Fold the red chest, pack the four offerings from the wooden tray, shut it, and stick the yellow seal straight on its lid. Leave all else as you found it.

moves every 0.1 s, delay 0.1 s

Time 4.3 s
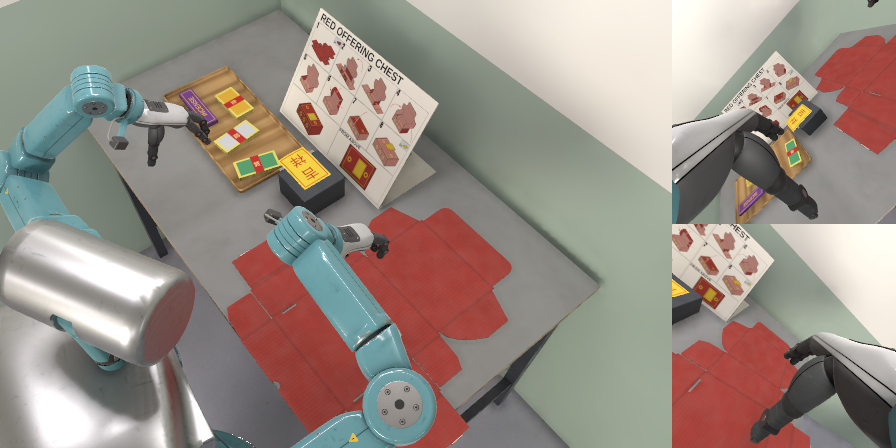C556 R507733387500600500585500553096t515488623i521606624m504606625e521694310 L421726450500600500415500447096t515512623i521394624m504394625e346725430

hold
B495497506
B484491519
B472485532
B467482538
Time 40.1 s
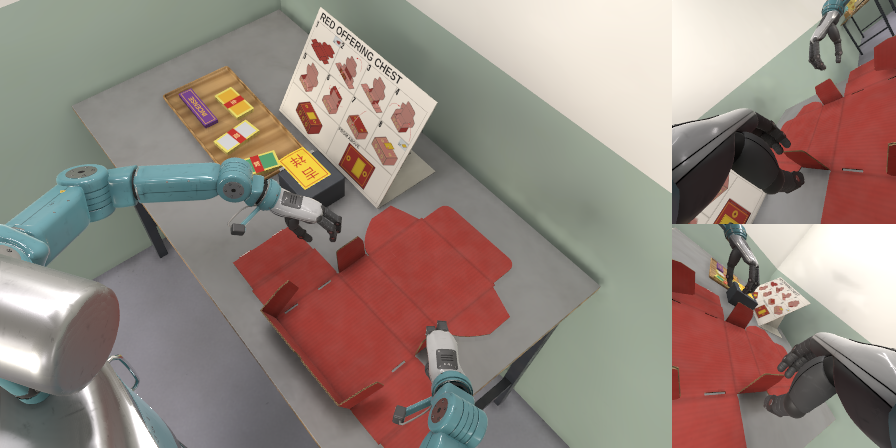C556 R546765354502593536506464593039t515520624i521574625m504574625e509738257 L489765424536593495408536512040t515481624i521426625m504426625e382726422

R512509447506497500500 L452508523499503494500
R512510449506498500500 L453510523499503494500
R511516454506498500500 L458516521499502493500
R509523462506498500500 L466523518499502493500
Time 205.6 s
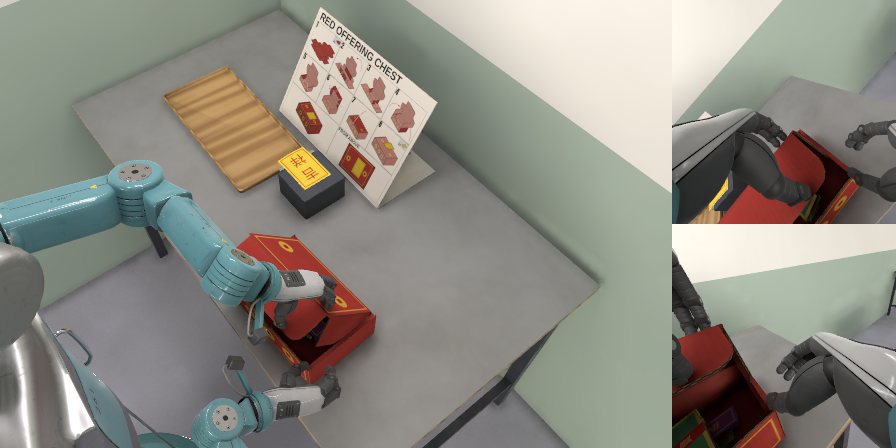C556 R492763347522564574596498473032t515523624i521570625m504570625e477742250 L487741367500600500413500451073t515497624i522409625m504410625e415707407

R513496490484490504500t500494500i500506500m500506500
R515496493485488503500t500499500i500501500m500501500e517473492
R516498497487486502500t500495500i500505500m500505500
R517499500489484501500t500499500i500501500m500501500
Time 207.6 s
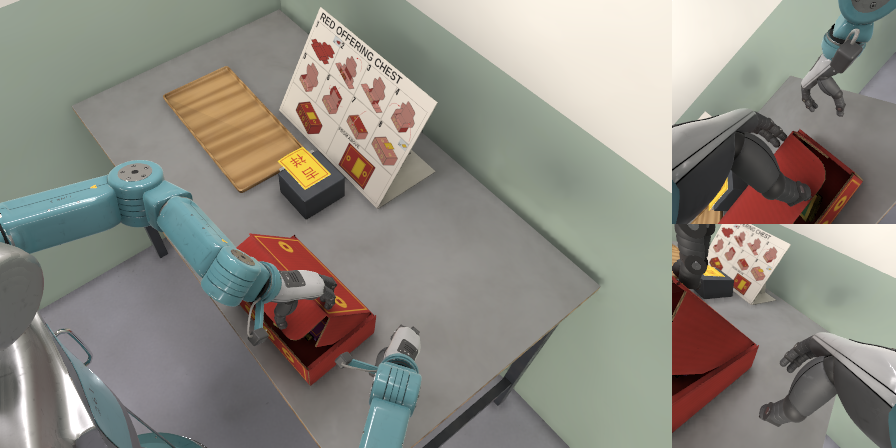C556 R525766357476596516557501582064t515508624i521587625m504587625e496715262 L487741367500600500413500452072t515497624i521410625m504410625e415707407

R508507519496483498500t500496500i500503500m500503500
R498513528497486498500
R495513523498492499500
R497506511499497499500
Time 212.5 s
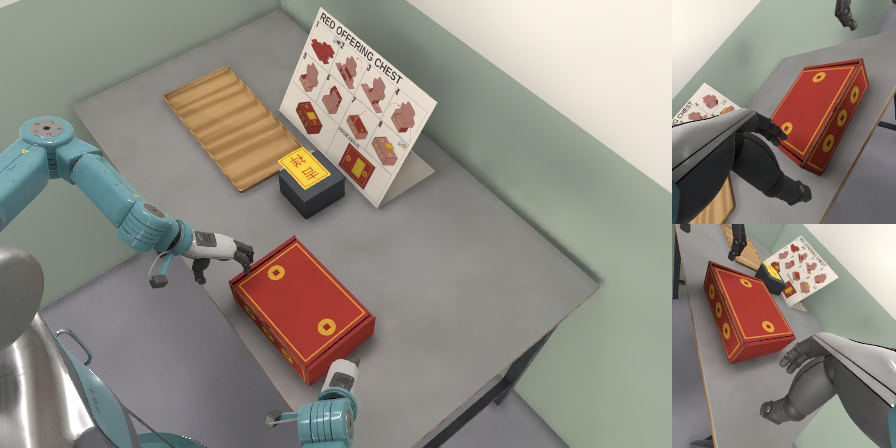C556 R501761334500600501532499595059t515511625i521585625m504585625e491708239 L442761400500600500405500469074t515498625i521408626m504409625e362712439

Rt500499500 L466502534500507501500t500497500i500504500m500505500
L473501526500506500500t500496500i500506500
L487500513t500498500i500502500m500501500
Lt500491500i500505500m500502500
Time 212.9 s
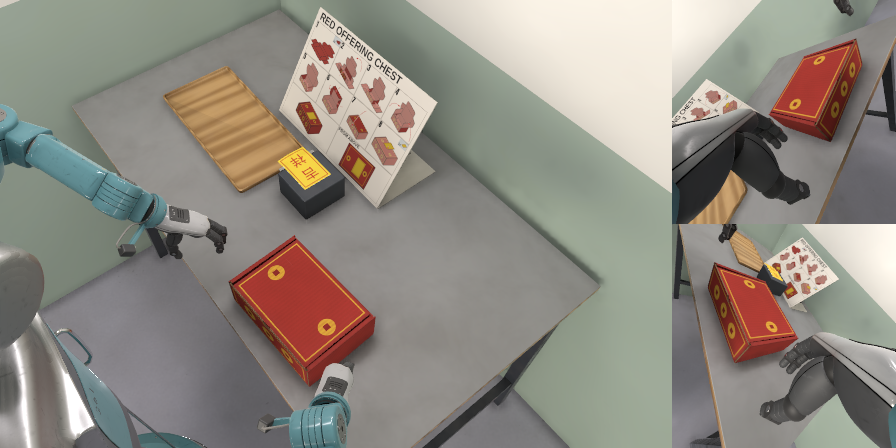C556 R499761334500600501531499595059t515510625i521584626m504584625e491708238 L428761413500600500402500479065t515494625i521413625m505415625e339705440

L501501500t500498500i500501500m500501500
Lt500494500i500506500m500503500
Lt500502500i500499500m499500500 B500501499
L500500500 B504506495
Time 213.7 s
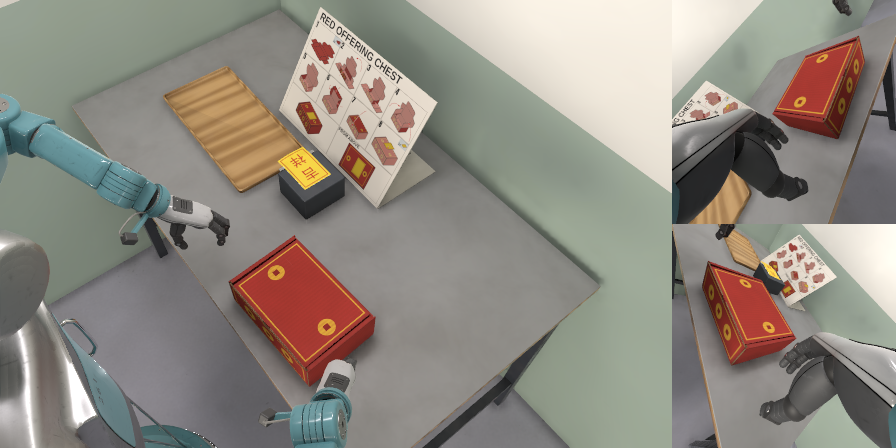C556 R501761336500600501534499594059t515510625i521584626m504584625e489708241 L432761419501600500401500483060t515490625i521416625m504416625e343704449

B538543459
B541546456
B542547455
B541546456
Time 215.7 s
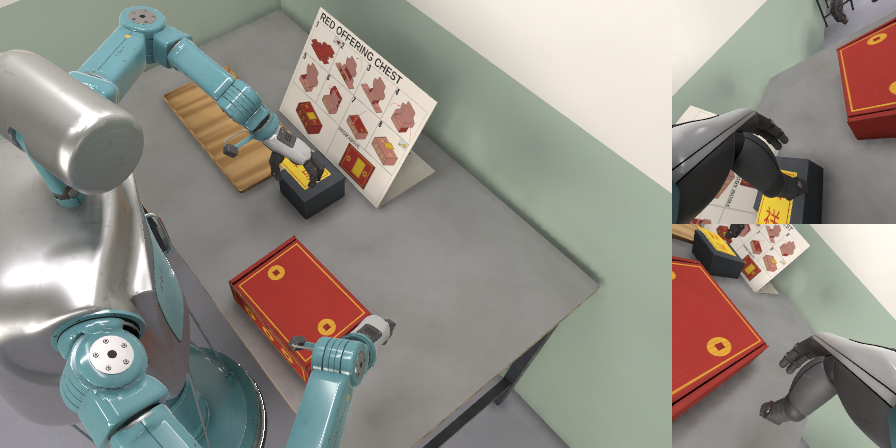C556 R515761356500600501560499580059t515510625i521584626m504584625e476708268 L479756456499600500402499522057t515489625i521417625m504417625e399703509

L532475503501514500500t500496500i500505500m500505500
L531476503500514500500t500496500m500505500
L531476504500514500500t500496500i500505500m500505500
L529477505500514500500t500496500i500505500m500505500
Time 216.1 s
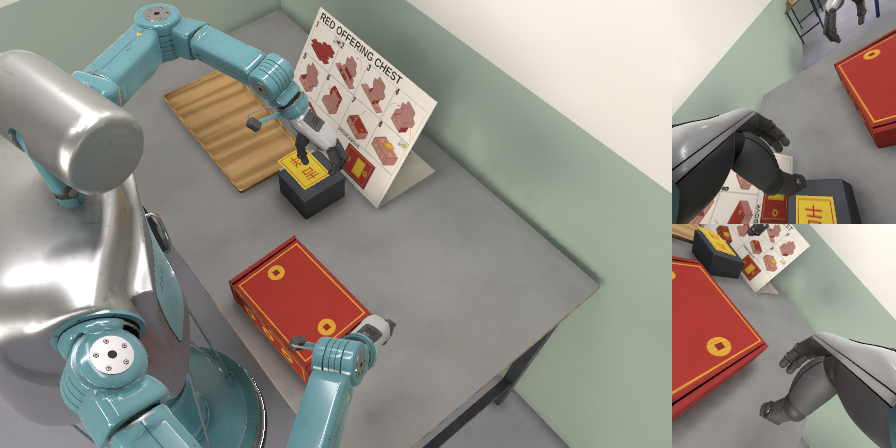C556 R515761356500600501560499580059t515510625i521584626m504584625e476708268 L493746458498600500409498541047t515484625i521422625m504422625e409700507

L525481508499514498500t500496500i500505500m500505500
L519485513497514496500t500496500i500505500m500505500
L509490519494514493500t500495500i500505500m500505500
L500497524492513491500t500495500i500505500m500504500
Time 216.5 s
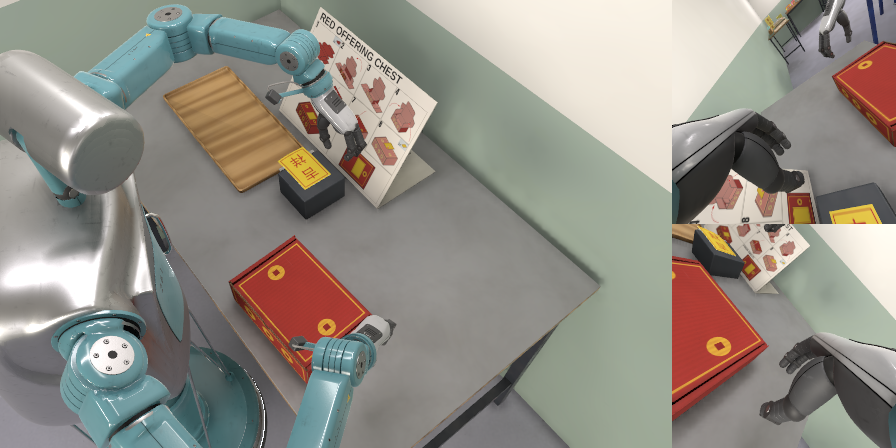C556 R515761356500600501560499580059t515510625i521584626m504584625e476708268 L502738462502600497419503559036t515480625i521429625m504429625e417698504

L489506528490511489500t500495500
L480512530488509488500t500495499i500503500m500502500
L473517530488507488500t500489498i500507499m500504499e458511510
L470520530488505488500t500498500i500501500m500501500
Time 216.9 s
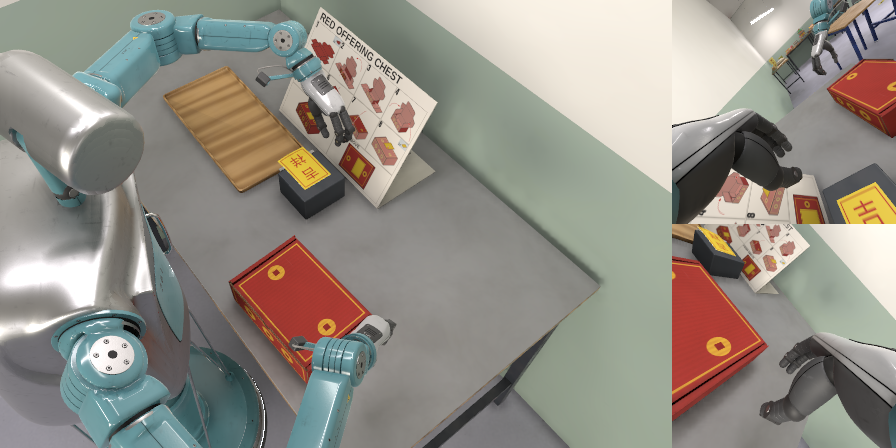C556 R515761356500600501560499580059t515510625i521584626m504584625e476708268 L497741473516597481431525568026t516474624i521433625m504432625e406703507

L468522528488504488500t500502500i500498500
L467522527487503489500
L467522527488503489500
L468523526488502489500
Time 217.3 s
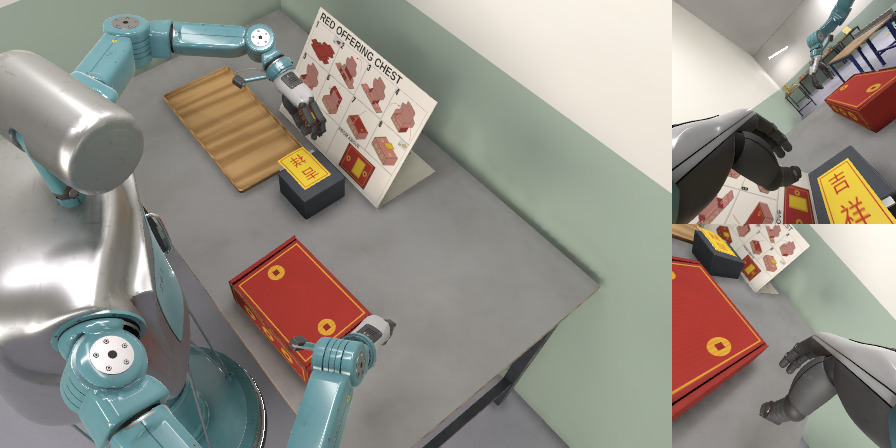C556 R515761356500600501560499580059t515510625i521584626m504584625e476708268 L484749484531588463441548565026t515473624i521433625m504433625e390707509

L468523526488502489500e483520495
L468523526488503489500e489528491
L467524526488503489500e495534488
L470523524489503490500e501535486
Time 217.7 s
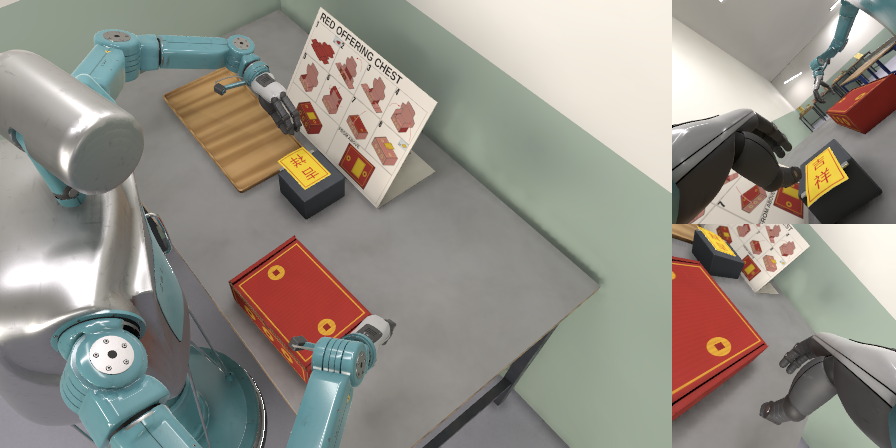C556 R515761356500600501560499580059t515510625i521584626m504584625e476708268 L470758494543574448453567557026t515474624i521433625m504433625e382715507

L480516514493502494500
L493507504497501498500
hold
hold
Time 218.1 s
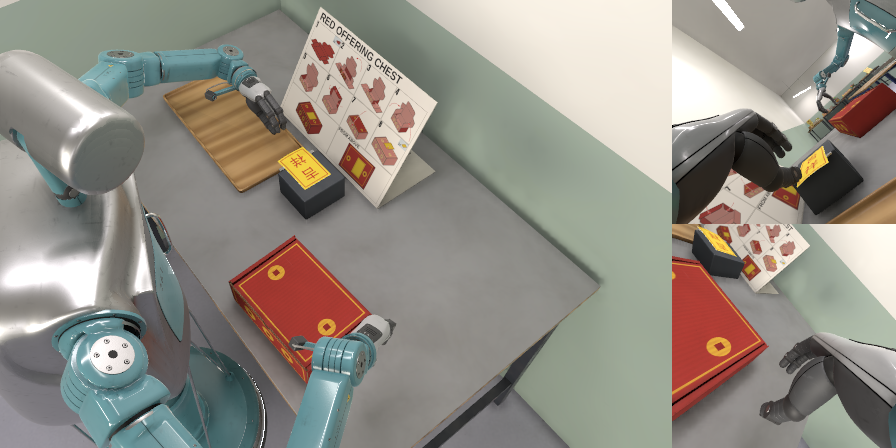C556 R515761356500600501560499580059t515510625i521584626m504584625e476708268 L464763499548565441459576551026t515474624i521433625m504433625e382724503

hold
hold
L500500499
hold
L501500499
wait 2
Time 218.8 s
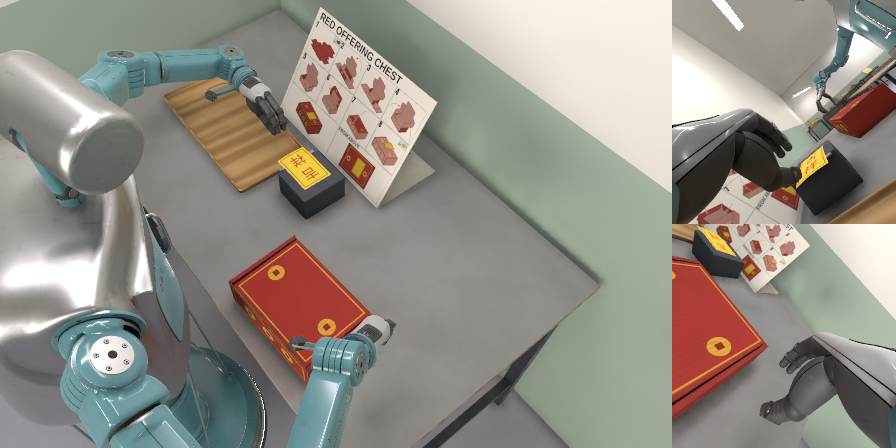C556 R515761356500600501560499580059t515510625i521584626m504584625e476708268 L464763499547565441459576551026t515474624i521433625m504433625e382724503

hold
L504510496496500498500t500499500i500501500m500501500
L508519492493501495500t500495499i500503499m500502499e520528484
L510524490491501493500t500499500i500501500m500501500e527534479
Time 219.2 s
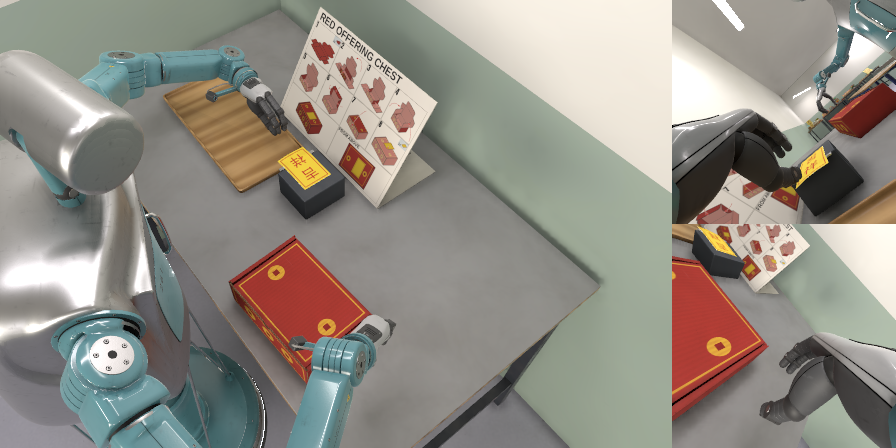C556 R515761356500600501560499580059t515510625i521584626m504584625e476708268 L464764498548564440460577550026t515474624i521433625m504433625e383726502

L510523490492500493500t500496500i500502500m500501500e530529478
L510518488494500495500t500502501i500498501m500499501e525521481
L511512487496500497500t500497500i500502500m500501500e518515485
L510507487t500500501i500501500e509512491
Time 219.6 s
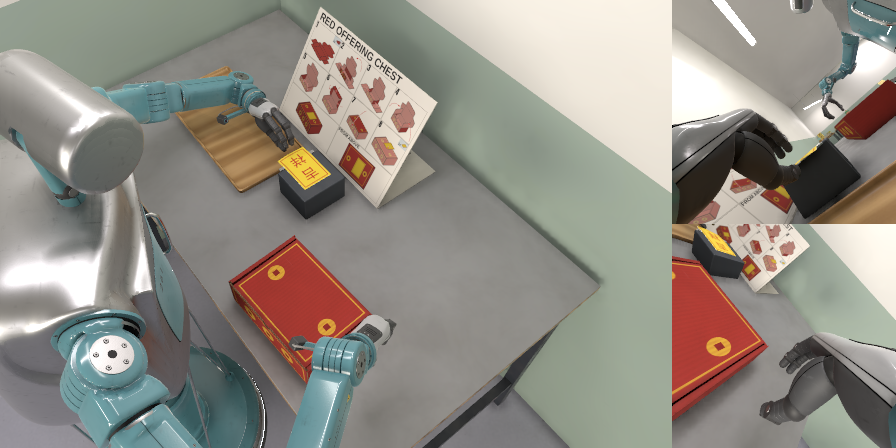C556 R515761356500600501560499580059t515510625i521584626m504584625e476707268 L469773494553552433468586541022t516471624i521435625m504434625e395738494

L509503489t500497499i500503499e502509493
L505501493500500500500t500501500i501500500
hold
L500500500
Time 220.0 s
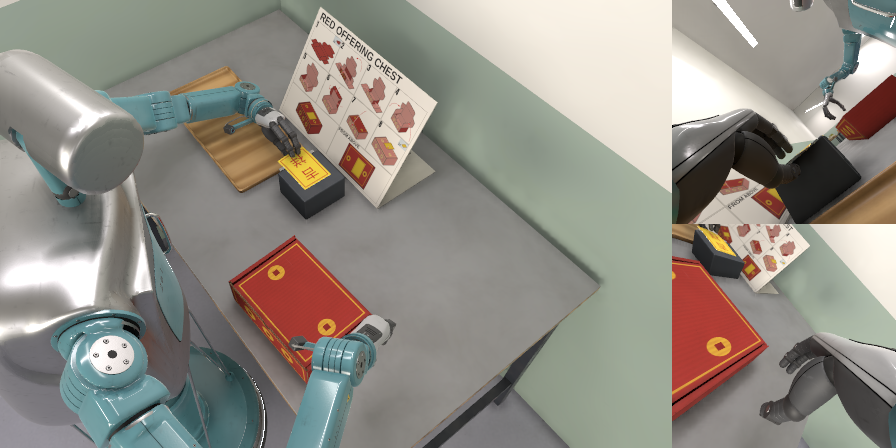C556 R515761356500600501560499580059t515510625i521584626m504584625e476708268 L473775489554550432469587539019t516470624i521436625m504435625e397742490

Lt500499500i500501500m500502500
Lt500496500i500504500m500505500
hold
Lt500496500i500504500m500505500
Lt500497500i500504500m500505500
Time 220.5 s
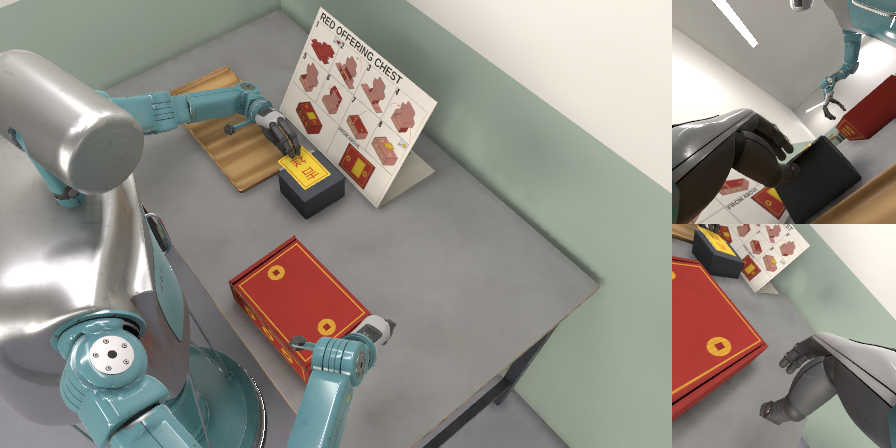C556 R515761356500600501560499580059t515510625i521584626m504584625e476708268 L473775489554550432469587539014t516468624i522438625m504439625e397742490

Lt499497500i500504500m500505500
Lt499497500i500504500m500505500
Lt500497500i500505500m500505500
Lt500496500i500505500m500505500
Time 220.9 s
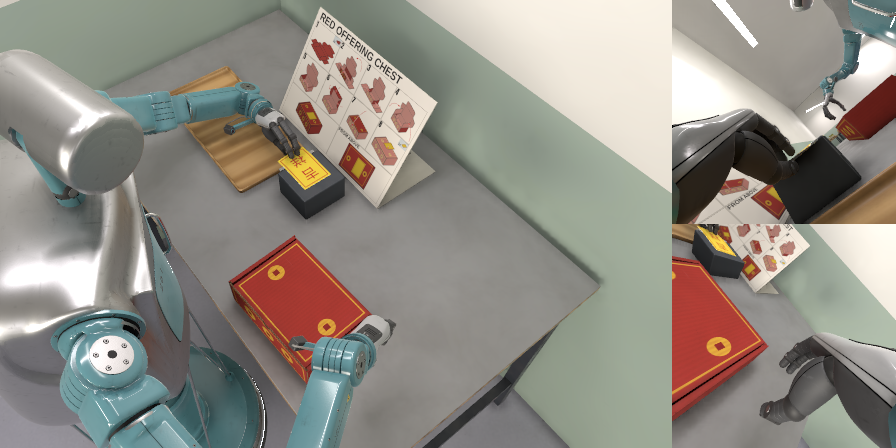C556 R515761356500600501560499580059t515510625i521584626m504584625e476708268 L473775489554550432469587539006t515464624i522443625m504445625e397742490

Lt500496500i500505500m499500500
Lt500495500m500499499
Lt500496500i499500500
Lt501496498i499505498m500505498
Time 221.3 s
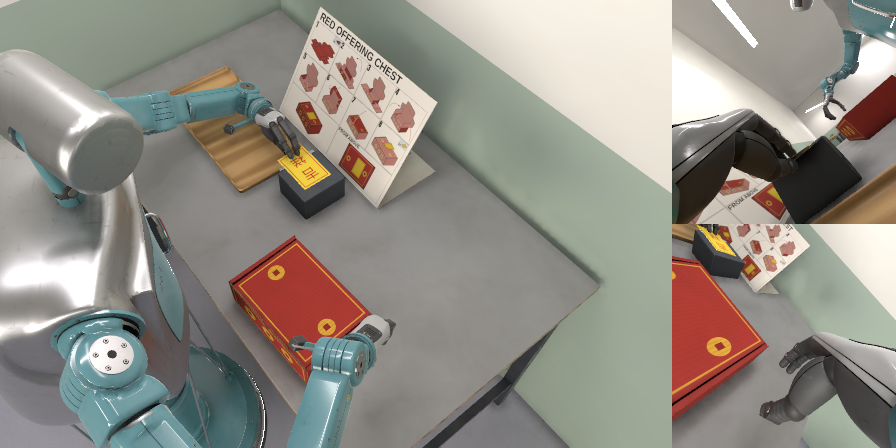C556 R515761356500600501560499580059t515510625i521584626m504584625e476708268 L473774489554550432469587539002t515462625i522446626m504445626e397742490

Lt501492496i499509496m500506498
Lt501488495i499512495m500507498
Li499510496
hold
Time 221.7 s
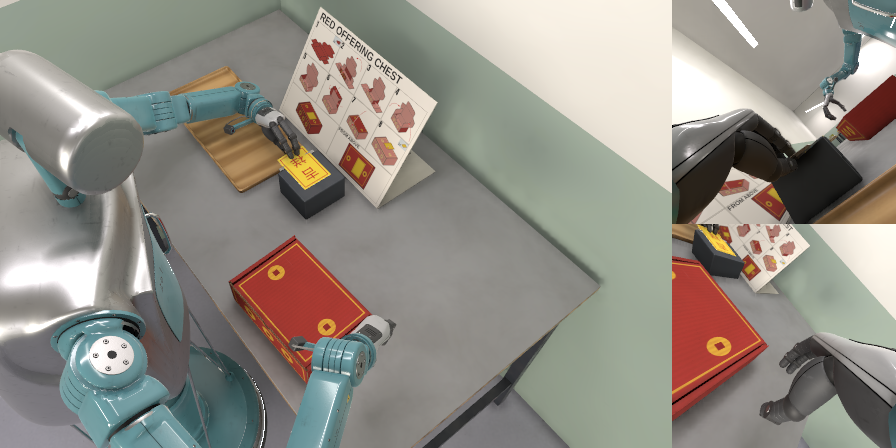C556 R515761356500600501560499580059t515510625i521584626m504584625e476708268 L473774489554550432470587539000t515461624i521448625m504447625e397742490

hold
L501496499503500503500
L503490496506500505500
L505485494508500507500e479497506
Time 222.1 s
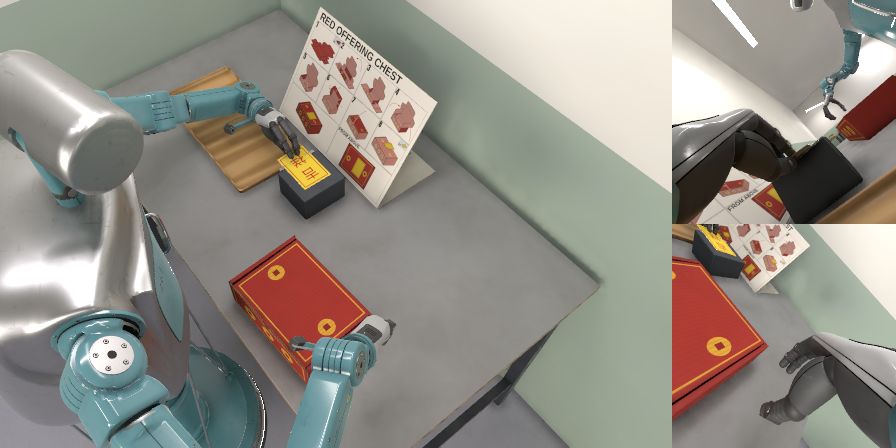C556 R515761356500600501560499580059t515510625i521584626m504584625e476708268 L473774489553551433468586540000t515460624i521448625m504448625e396741491

L506483493509500507500
L507481491510500507500
L508480490509500507500
L507478490506500504500
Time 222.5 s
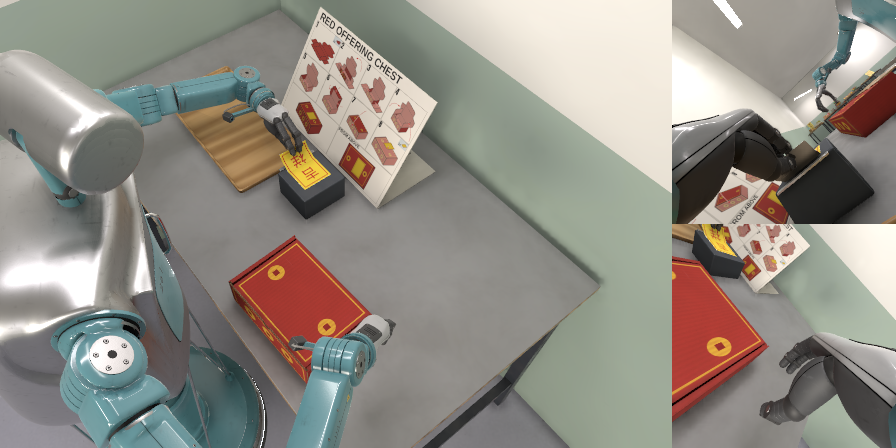C556 R515761356500600501560499580059t515510625i521584626m504584625e476708268 L475767486547565440460576551000t515459623i521449625m504448625e388739494

L507477491
L507478491501500501500
L507476491
L506476491
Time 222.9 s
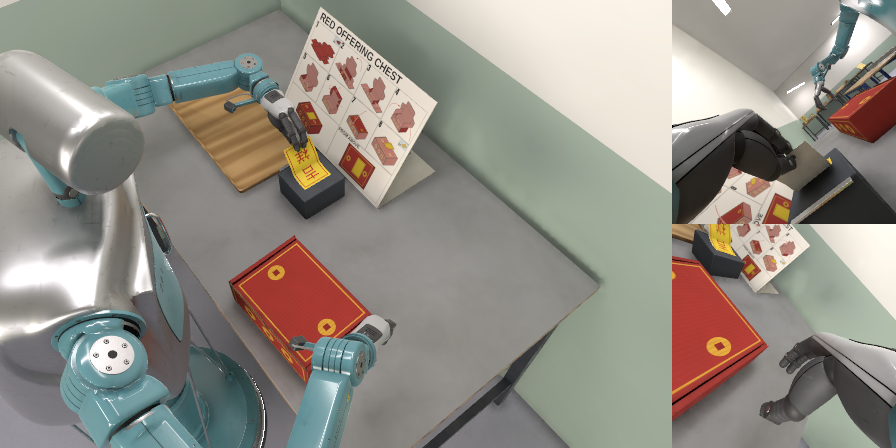C556 R515761356500600501560499580059t515510625i521584626m504584625e476708268 L478758482544570444457571555000t515459623i521449625m504448625e385735497

L506475493
L504475494e500490506
L503476496e499489507
L502484497
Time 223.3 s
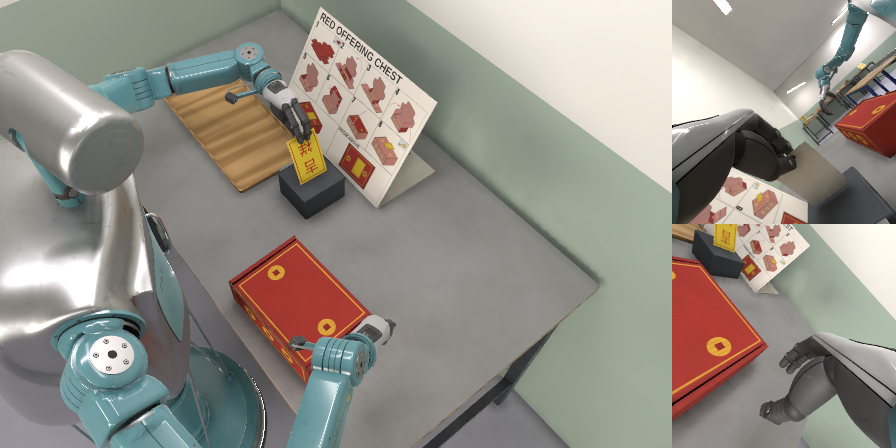C556 R515761356500600501560499580059t515510625i521584626m504584625e476708268 L480748479544571444456571556000t515459623i521449625m504448625e385732499

L501494499
hold
hold
hold
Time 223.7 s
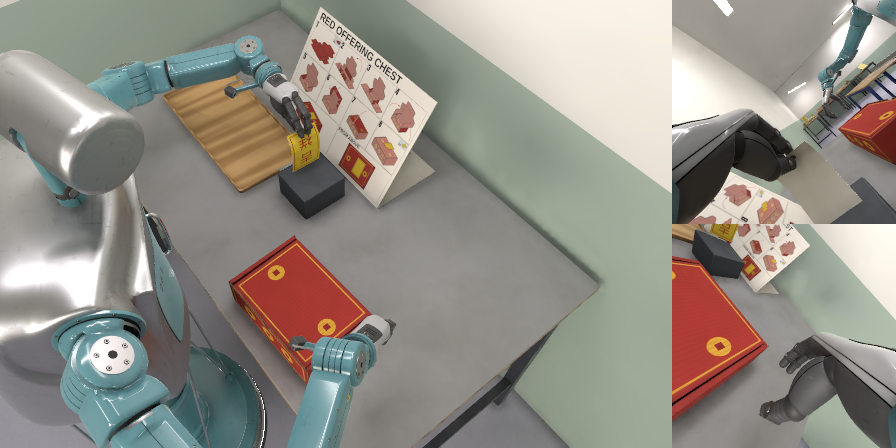C556 R515761356500600501560499580059t515510625i521584626m504584625e476708268 L481744478544571444456571555000t515459623i521449625m504448625e385730500

L516487495505497505500
L532473489511493510500t501490497i499507497m501505497
L540465484513490511500
L539468480512488510500
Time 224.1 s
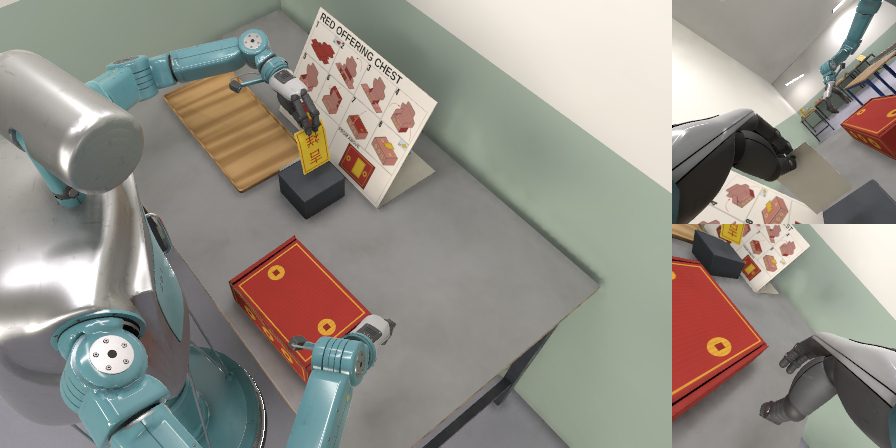C556 R515761356500600501560499580059t515510625i521584626m504584625e476708268 L487739477541577451449563558000t515459623i521449625m504448625e389726503

L536476471509485507500
L532484460506482504500
L527491453504481501500
L522495450502482498500
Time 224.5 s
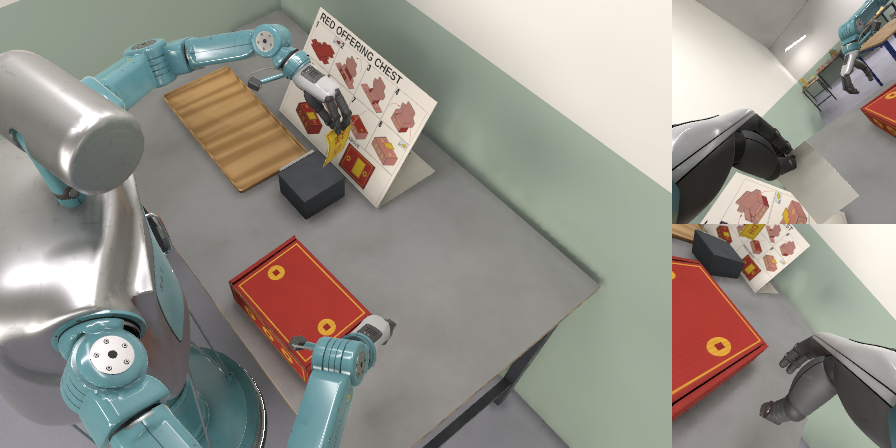C556 R515761356500600501560499580059t515510625i521584626m504584625e476708268 L502729466539588471431548553000t515459624i521449625m505448625e401718504

L518499448501482496500
L516502447500482494500
L515503447499481493500
L515505448499481493500
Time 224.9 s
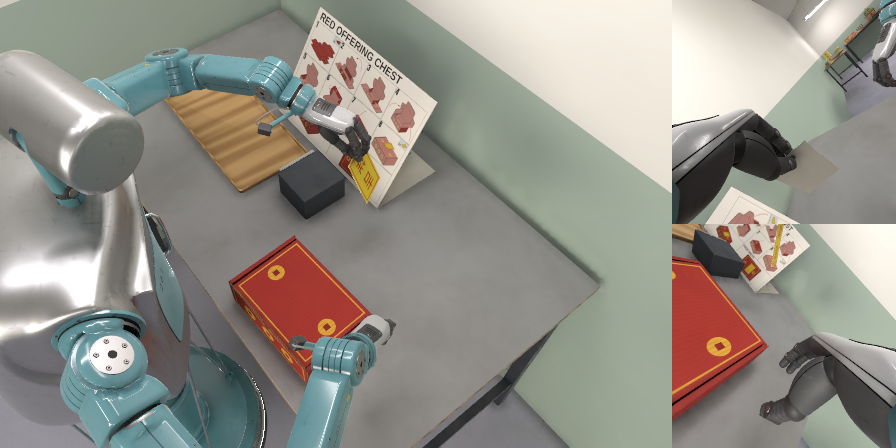C556 R515761356500600501560499580059t515510625i521584626m504584625e476708268 L511729446548586484421550535000t515459624i521449625m505448625e412723499

L514506448498481493500
L513507447498481493500
L512507447499481493500
L512507447499481493500
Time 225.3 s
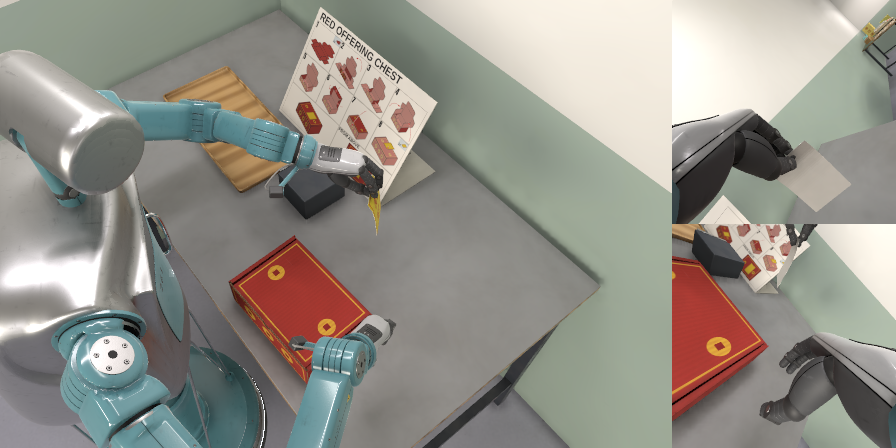C556 R515761356500600501560500580059t515510625i521584626m504584625e476708268 L518731424559581496420558512000t515459624i521449625m505448625e427740477

L513508447499481493500
L513508447499481493500e518506430
L513508446500481493500e522491438
L512507448500482493500e526478445
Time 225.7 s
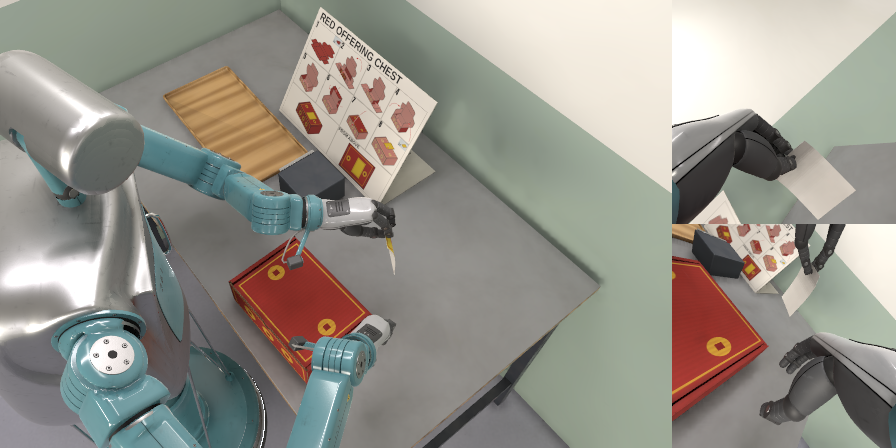C556 R515761356500600501560499580059t515510625i521584626m504584625e476708268 L524734402565575512425566489000t515459624i521449625m505448625e436747447

L508504465500488495500e519481464
L503501486e508491485
L500501499500499500500
hold
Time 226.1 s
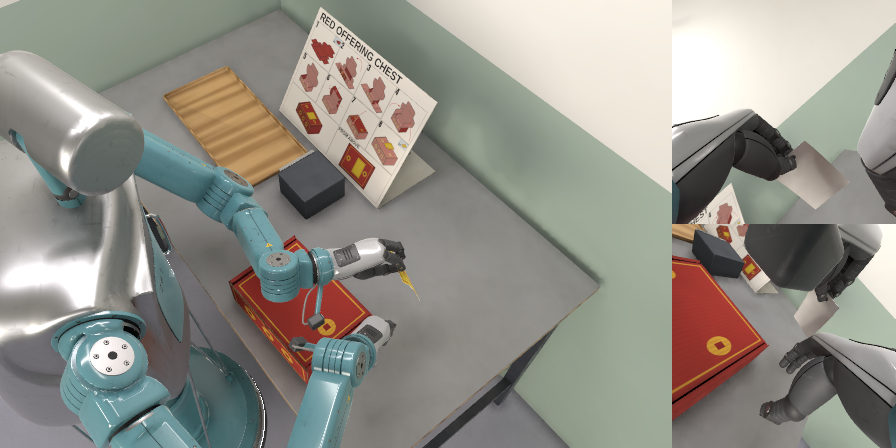C556 R515761356500600501560499580059t515510625i521584626m504584625e476708268 L528736388567571524433571476000t515459624i521449625m505448625e444741432

hold
L501500500 B498498503
B491492513
B481484529
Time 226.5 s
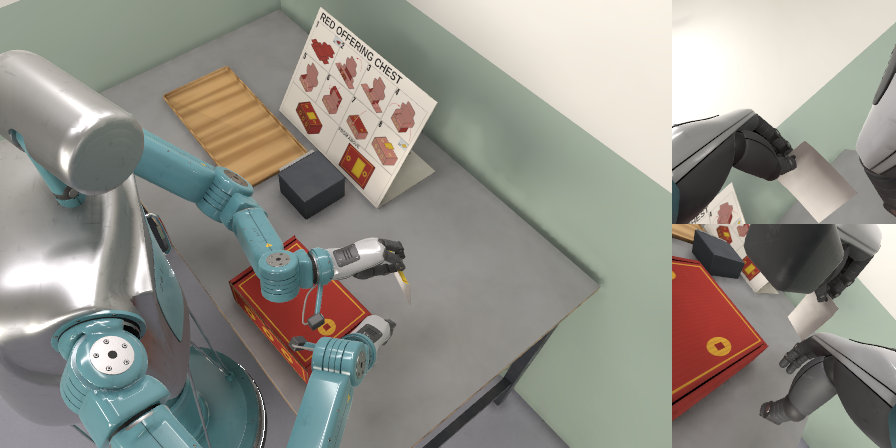C556 R515761357500600501560499580059t515510625i521584626m504584625e476708268 L528736388566571524433571476000t515459624i521449625m505448625e444741432

B471474545
B463467557
B459462564
B458461567
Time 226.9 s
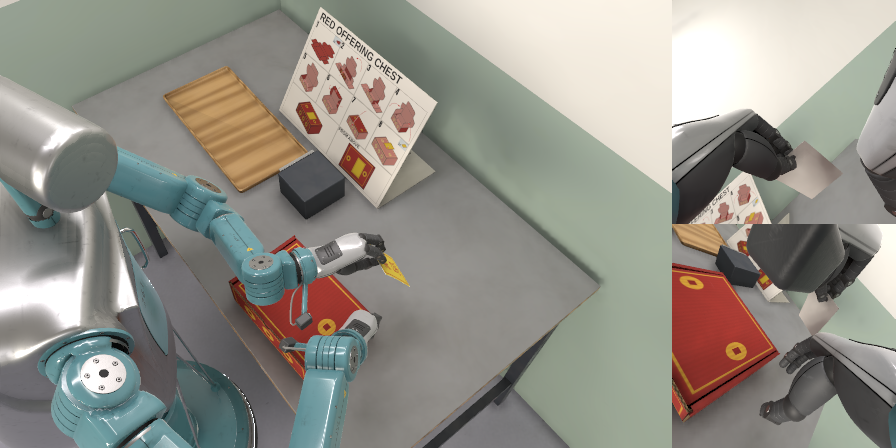C556 R508761359500600501549500587059t515510625i521584626m504584625e481708267 L517736392563571532437571468000t515459624i521449625m505448625e428740425

B459463565
B464467557
B472474545
B482483529
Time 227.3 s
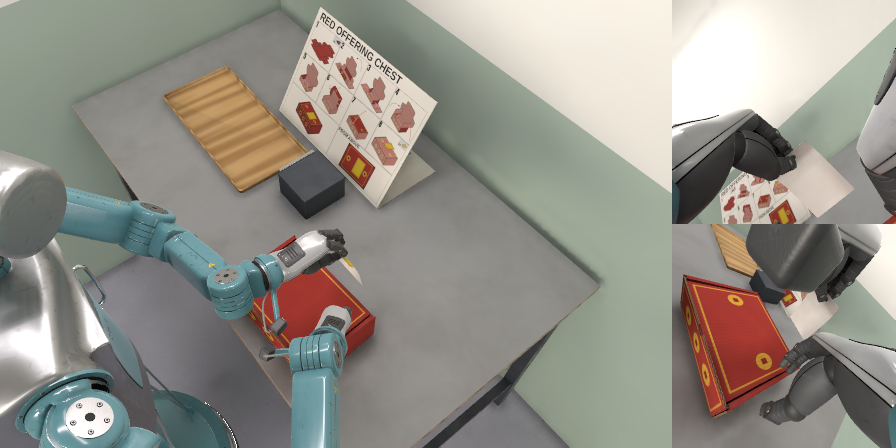C556 R497761361500600501531499595059t515510625i521584626m504584625e489708265 L500735395556571544444571457000t515459624i521449625m505448625e406741410

Lt501491497m500506497 B492493513
hold
hold
hold
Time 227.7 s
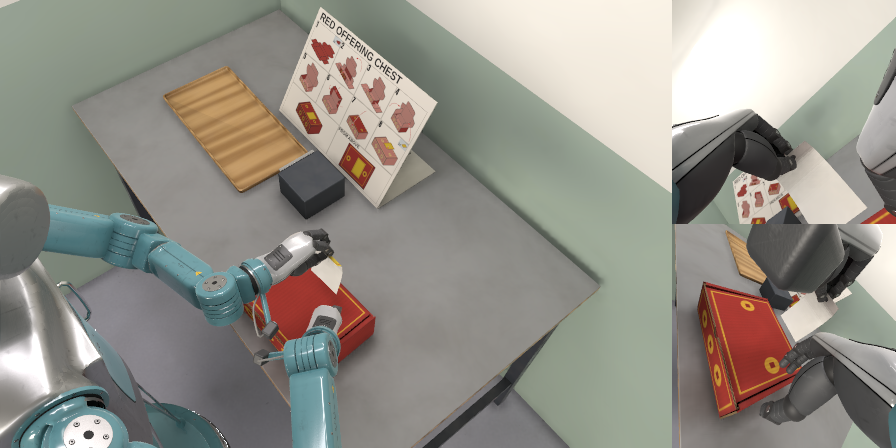C556 R494761361500600501526499597059t515510625i521584626m504584625e491708265 L495736395553571547447571453000t515459624i521449625m504449625e401741405

hold
hold
hold
R502500502500496500500t500502500i500498500m500498500 L495509497e498501504
